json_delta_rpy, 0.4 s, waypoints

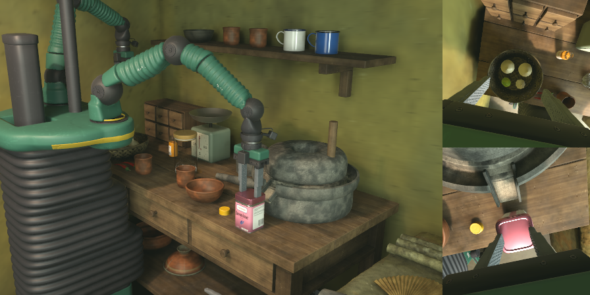R 268 -699 909, 0 0 -100, 0 -100 0, 54. L 421 279 1124, 0 0 -100, 0 -100 0, 110. Base. Camera -730 -1642 1471, 65 70 -29, 74 -68 0

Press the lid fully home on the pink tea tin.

{"right": {"position": {"x": 0.0, "y": 0.4, "z": -15.0}, "rotation": {"roll": -0.1, "pitch": 0.2, "yaw": 0.0}}, "left": {"position": {"x": 0.0, "y": 0.2, "z": 0.0}}, "base": {"forward": 0.0, "left": 0.4, "turn_left": 0.0}}
